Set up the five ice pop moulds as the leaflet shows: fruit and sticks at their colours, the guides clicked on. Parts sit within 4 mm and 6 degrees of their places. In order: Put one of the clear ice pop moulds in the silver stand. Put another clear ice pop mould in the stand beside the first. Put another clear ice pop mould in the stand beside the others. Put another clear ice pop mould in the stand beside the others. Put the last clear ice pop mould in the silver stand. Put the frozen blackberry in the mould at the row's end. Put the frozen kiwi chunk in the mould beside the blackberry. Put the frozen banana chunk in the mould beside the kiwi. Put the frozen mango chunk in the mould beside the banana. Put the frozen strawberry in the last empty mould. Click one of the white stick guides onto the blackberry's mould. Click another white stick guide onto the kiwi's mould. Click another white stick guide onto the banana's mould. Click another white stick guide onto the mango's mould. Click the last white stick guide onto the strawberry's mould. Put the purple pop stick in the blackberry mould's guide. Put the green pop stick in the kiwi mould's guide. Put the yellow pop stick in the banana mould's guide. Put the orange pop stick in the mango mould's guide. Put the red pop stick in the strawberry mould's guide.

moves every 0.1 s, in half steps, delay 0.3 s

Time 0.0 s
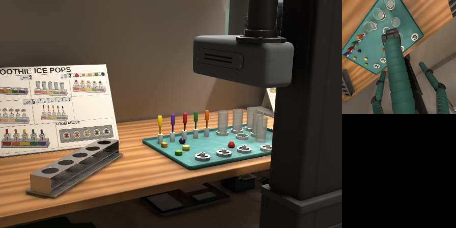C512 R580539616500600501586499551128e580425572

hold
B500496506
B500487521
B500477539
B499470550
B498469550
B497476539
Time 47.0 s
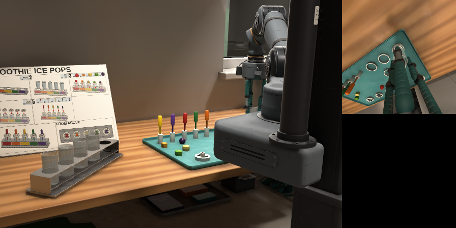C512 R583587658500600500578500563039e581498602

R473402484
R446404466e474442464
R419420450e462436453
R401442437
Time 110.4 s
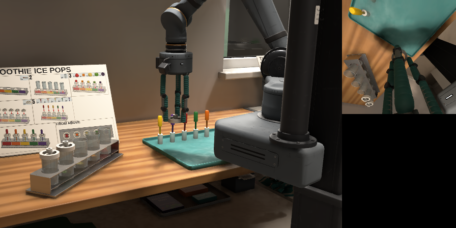C512 R504571570501600500595499532047e546463550

R370494458472480516500
R370492456473480518500
R372494457473484520500
R381498462476488518500
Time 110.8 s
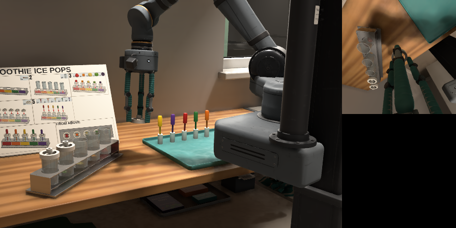C512 R476570560496599487588509547047e527469551

R394504468482490515500
R423512476490494512500
R455518487497498507500
R481510497
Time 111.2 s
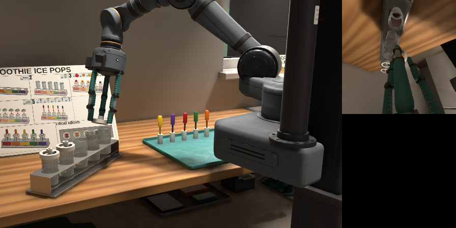C512 R449569550489594467579529554047e509480554

R496504503500500502500
hold
R500500502
R499502496
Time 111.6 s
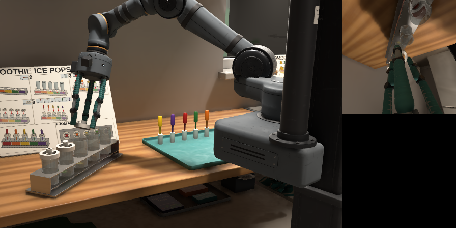C512 R437571546486591462576535555047e500486554

R499508482e503506493
R497516468500502500500
R500520476
R502520490
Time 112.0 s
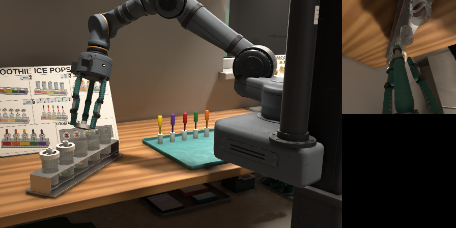C512 R437572546485591462575535556047e500486554

R502516498
R500510498
R497506494
R496502490
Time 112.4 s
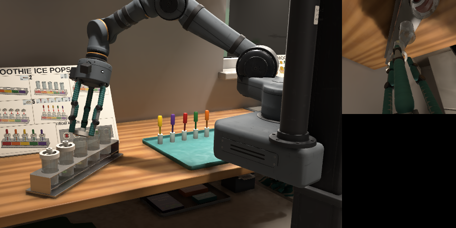C512 R437576541485591462576535555047e501488552

R496502490502500498500
R499504492506500497500
R499504494515500494500
R499504494527500490500
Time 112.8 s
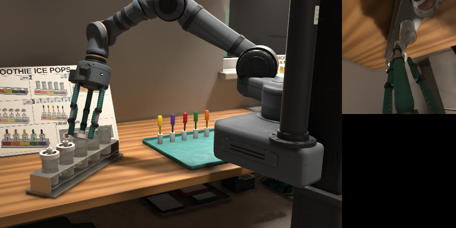C512 R437577540485591462576535555047e500488552

R497504492532500487500
R497504492534498487500
R497504496536498484500
R500504498532500487500
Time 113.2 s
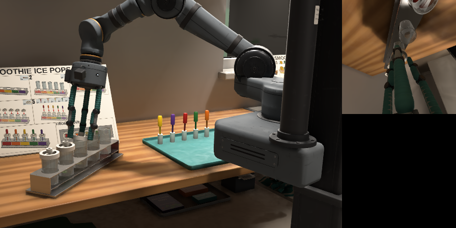C512 R437578539489596472577526558047e498487547

R500502500521500493500
R500502502
hold
hold
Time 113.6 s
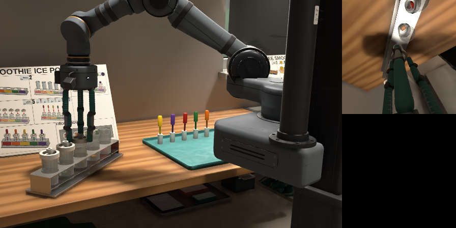C512 R436579538499600498579502562047e492485535

hold
R502508500
R502516500
R502520500
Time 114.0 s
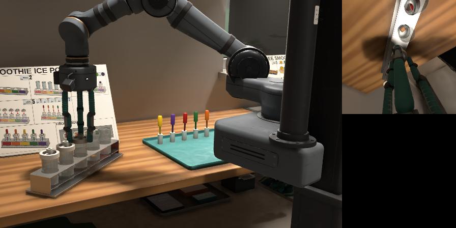C512 R436579538500600500578500562047e491486534

R502526500
R502528500
R502524500
R502514500
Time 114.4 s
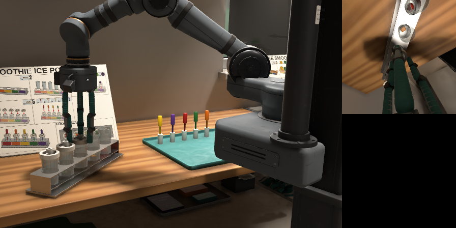C512 R436580538499600500578501562047e491486534

R502504500499500496511
R502500500
hold
hold
R500496500
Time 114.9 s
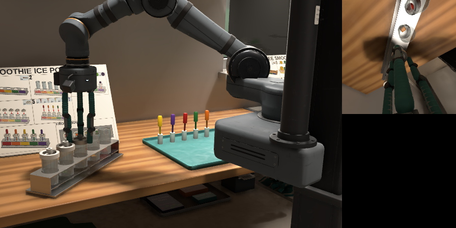C512 R436580538500600500578500562048e491486534

R500482502
R507464503500500500508
R528448510
R552446520500498500500
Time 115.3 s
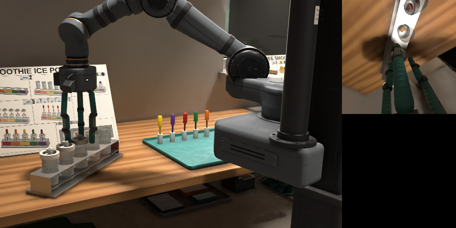C512 R436580538500600500578499562059e491486534

R584470531500496500500
R605498538498494500500
R616514543498492498500
R618520544500492498500
